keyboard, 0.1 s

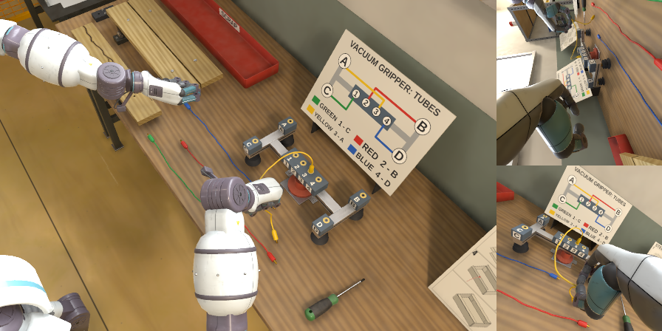R 41 1091 600, 2 100 4, 87 -4 49, 0, tips 25 48 134, 29 64 136, 9 56 78. L -177 1035 1009, 58 41 70, -79 10 60, 9, tips 24 -37 133, 26 -79 136, 8 -54 92. Camera 1229, 0 83 56, 100 0 0

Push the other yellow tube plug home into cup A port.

R> a3 f10 w5
